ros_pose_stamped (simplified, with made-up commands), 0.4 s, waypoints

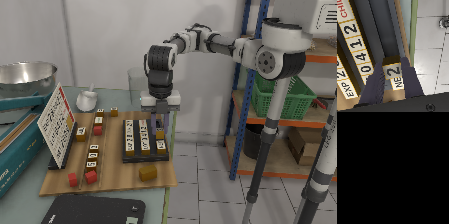R 578 -3 75, 0 1 -100, -100 1 0, 24. Base. Camera 669 707 521, -14 -87 -47, -99 14 3
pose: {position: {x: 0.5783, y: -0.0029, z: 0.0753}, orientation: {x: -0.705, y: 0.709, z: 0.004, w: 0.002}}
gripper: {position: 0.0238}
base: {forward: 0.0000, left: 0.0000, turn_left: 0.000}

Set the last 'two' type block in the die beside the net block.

pose: {position: {x: 0.5787, y: 0.0010, z: 0.0484}, orientation: {x: -0.705, y: 0.709, z: 0.002, w: 0.001}}
gripper: {position: 0.0140}
